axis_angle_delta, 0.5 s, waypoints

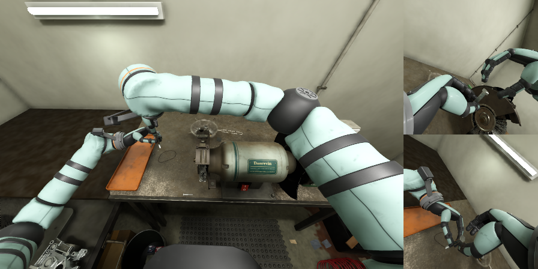R 425 169 271, 4 4 -100, 93 37 5, 28, tips 13 19 104, 18 59 106, 3 60 105. L 430 173 218, -41 -91 -1, -91 41 0, 3, tips 13 -32 104, 17 -47 105, 3 -48 105. Base. Head 2 40. Camera 102 5 551, 73 2 -68, 3 -100 0

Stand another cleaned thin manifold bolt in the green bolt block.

right position: 0.0 0.1 -1.5; rotation: 0.33 -0.23 -0.92 0.2; gripper: 2.8; thumb: 0.0 0.0 0.0; index: 0.1 0.0 0.0; middle: 0.0 0.0 0.0
left position: 0.0 -0.1 0.0; gripper: 0.0; thumb: 0.2 -1.3 -0.5; index: 0.0 1.0 -0.4; middle: 0.1 0.4 -0.1
base: 0.0 0.0 0.0
head: -0.3 0.1
